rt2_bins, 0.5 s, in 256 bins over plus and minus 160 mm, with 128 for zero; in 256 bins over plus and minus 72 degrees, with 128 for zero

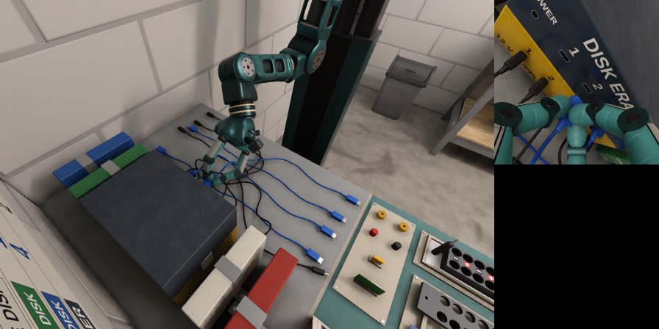R 563 -11 113, 76 -8 -64, 22 -90 38, 5, tips 0 -15 152, 1 1 146, -14 8 152. Base. Camera 779 236 542, -53 -36 -77, -59 81 3

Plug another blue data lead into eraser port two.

0 137 128 129 128 128 129 255 128 128 128 128 128 128 128 128 128 128 128 128
